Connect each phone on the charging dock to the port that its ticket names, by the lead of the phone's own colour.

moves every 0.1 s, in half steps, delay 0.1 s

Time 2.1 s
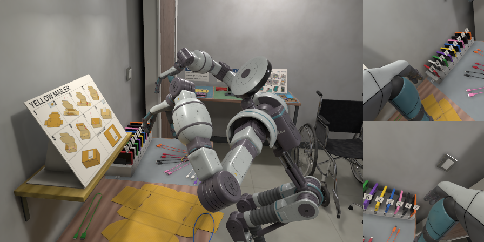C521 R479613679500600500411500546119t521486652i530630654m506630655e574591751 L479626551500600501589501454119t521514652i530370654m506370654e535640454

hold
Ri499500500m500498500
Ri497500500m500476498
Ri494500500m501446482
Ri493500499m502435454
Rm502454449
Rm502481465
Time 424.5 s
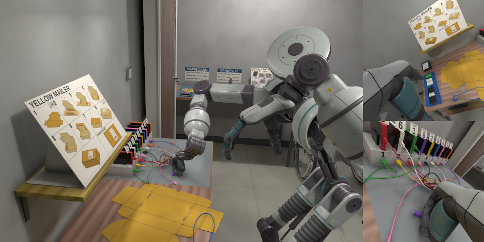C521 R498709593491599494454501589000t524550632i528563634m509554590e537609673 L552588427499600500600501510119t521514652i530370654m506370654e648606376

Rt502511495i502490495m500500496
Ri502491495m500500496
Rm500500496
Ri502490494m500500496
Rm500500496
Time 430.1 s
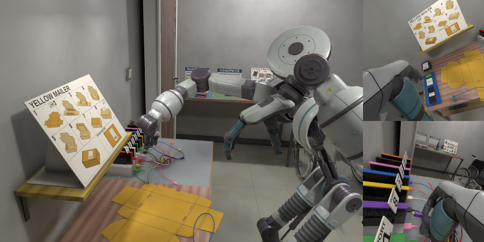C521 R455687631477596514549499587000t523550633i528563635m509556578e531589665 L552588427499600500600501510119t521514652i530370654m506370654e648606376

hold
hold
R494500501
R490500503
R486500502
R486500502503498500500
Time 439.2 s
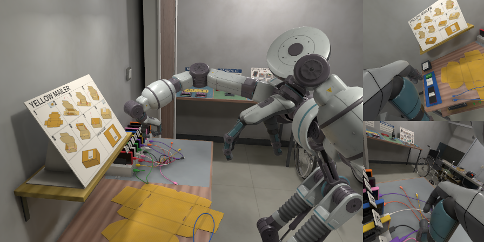C521 R462669632497598518589495545008t524537633i526577635m509554593e529580660 L552588427499600500600501510119t521514652i530370654m506370654e648606376

R583522560496538499500
R582520561496538499500
R581518558496538499500
R581518558496538499500e571510578
R575524554496538499500e573518572
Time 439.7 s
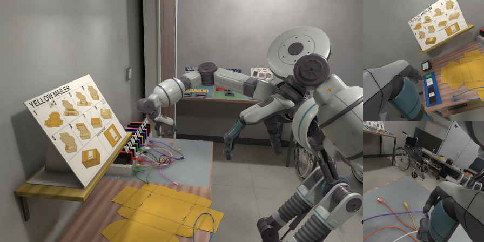C521 R480673645500599516599497516006t524539633i526577635m509554593e544583681 L552588427499600501600501510119t521514652i530370654m506370654e648606376

R561532545497538500500e564528561
R542540530497538500500
R520552516496538502500
R506562505496538502500
R499562502499538502500
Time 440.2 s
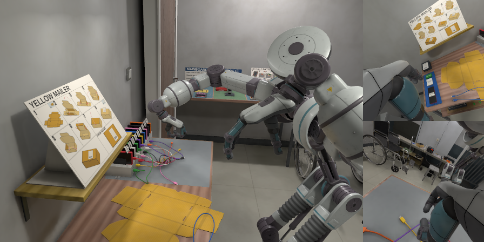C521 R496683656504599512598499479006t524539633i526577635m509554593e558589694 L553587427499600500600501510119t521514652i530370654m506370654e648606376

R497560500499536502500
R497558500498534503500
R499550502498528503500
R499536502498520503500
R498520499498512503500
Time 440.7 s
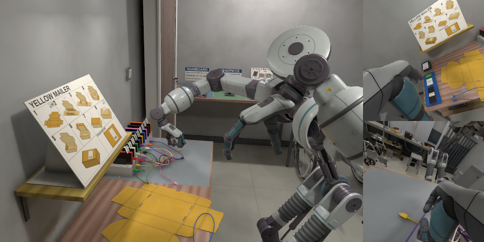C521 R496698657506599510587500450006t524539633i526577635m509554593e559596696 L552588427499600500600501510119t521514652i530370654m506370654e648606376

hold
R500502500
hold
hold
hold
R503502505e502492501
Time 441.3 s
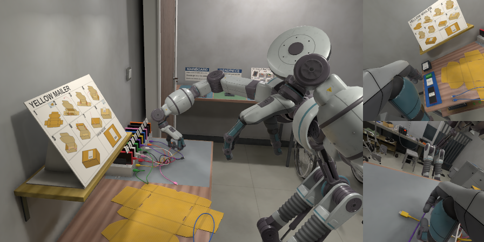C521 R495701656505600508584500445006t524539633i526577635m509554593e559597696 L552588427499600500600501510119t521514652i530370654m506370654e648606376

R507506513
R513510525501498498500
R518516532
R516520528
R511522519
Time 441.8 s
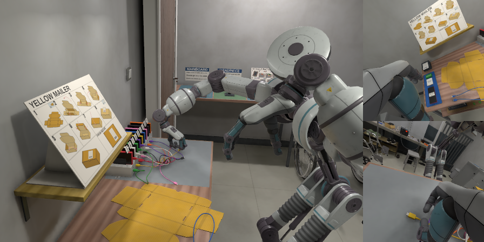C521 R498703662506599509584500446006t524539633i526577635m509554593e561597697 L552588427499600500600501510119t521514652i530370654m506370654e648606376

R504522508
R502520504
R499514502
R500508500
hold
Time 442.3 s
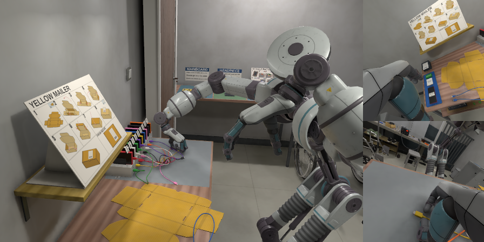C521 R499708664506599509584500446006t524539633i526577635m509554593e562599698 L552588427499600500600501510119t521514652i530370654m506370654e648606376

hold
hold
R500506500t500502500i500497500
R500510500t500504500i500495500
hold
Ri500496501
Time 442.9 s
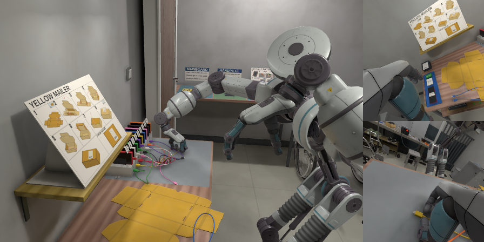C521 R499708664506599509584500446002t524542633i527574635m509554593e561600698 L553588427499600500600501510119t521514652i530370654m506370654e648606376

Rt500502501i500496501
Rt500502501i500496501
R500510503t500503500i500496500
R500510503t500504500i500495500
Rt501503498i501496498m500500499
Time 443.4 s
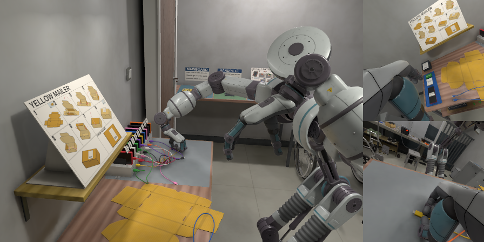C521 R499708664506599509584500446000t524544633i527569635m509554593e561600698 L553588427499600500600501510119t521514652i530370654m506370654e648606376

R500508503t502513493i503488493m500500497
R500498503t503522487i504480486m500499496
R500484503t504524486i504478485m500500496
R500470500t502518491i502483490m500500496
R500468500t502514493i502486492m500500496
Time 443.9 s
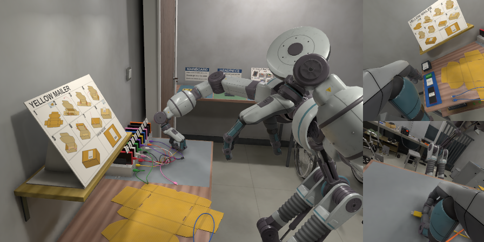C521 R499706664506599509584500446000t525549631i529565633m509554588e562599698 L552588427499600500600500510119t521514652i530370654m506370654e648606376

R500480500t502511495i502489495m500500496
Rt502510496i502490495m500500496
Ri502490495m500500496
Rm500500496
Rt501511494i500489494
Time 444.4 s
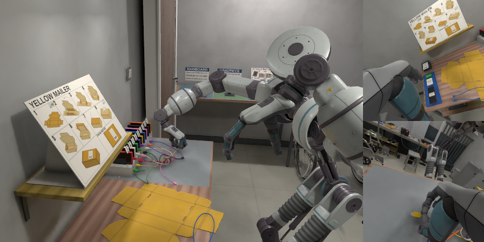C521 R499703664506599509584500446000t525549633i529565635m509554581e563598699 L552588427499600500600501510119t521514652i530370654m506370654e648606376

Rm500501498
Rt502511494
R500500500500498500500m500501499
R500498500500498503500
R498496499502496504500
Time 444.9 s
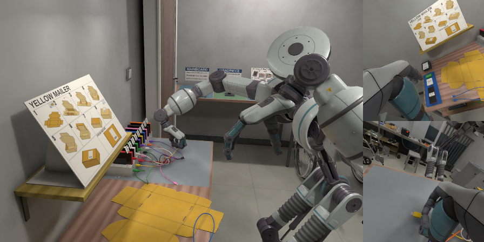C521 R499703664506599509585500447000t524549633i528565635m509555579e563598699 L552588427499600500600501510119t521514652i530370654m506370654e648606376

R494490498503490510500
R488486496503482515500
R485480496507476521500e514476508
R482478494507474523500
R482476494509472525500t502513493i502488492
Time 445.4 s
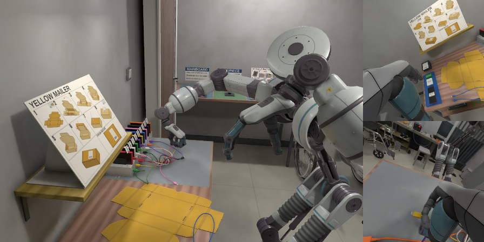C521 R496700663492599512591513460000t524549633i528565635m509556578e565595700 L552587427499600500600501510119t521514652i530370654m506370654e648606376

R484478495509472525500t502512494i502489493
R484478495509472525500
R481478495506472525500
R482480494504472524500i496491494
R481480492502474524500t499513493i496490494
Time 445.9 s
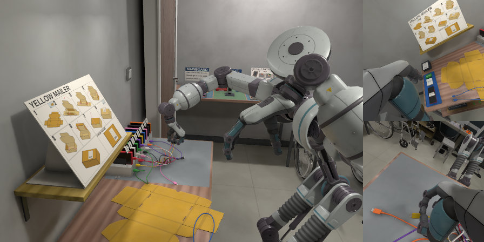C521 R491694662469594514593533482000t528549633i534563635m509556578e571592704 L552588427499600500600501510119t521514652i530370654m506370654e648606376

R481484488497474526500t499512494
R480486487495472526500
R480486487495472526500t503514492i503487491
R479486488495472526500
R480486487493472525500
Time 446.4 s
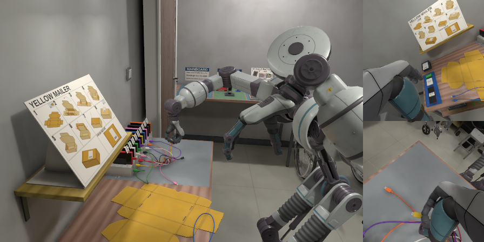C521 R484689658445583500583555505000t523549634i528565636m509556578e578592708 L552588427499600500600501510119t521514652i530370654m506370654e648606376

R480486487493474525500
R478486486492474527500
R478488486492472527500t503515492i503486491
R479488488493472525500t504517490i504483489
R479488488493472525500t504520488i504481487
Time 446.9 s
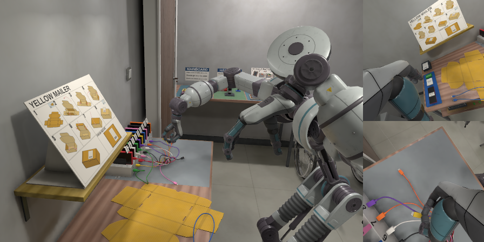C521 R478685653430569479566573520000t523549634i528565636m509556578e587594712 L552588427499600500600501510119t521514652i530370654m506370654e648606376

R479488488492472527500t505522486i505479485
R479488488490472525500t505524485i505477483
R480494490487474523500t505525484i505477482
R481500492484474520500
R481506495481472518500
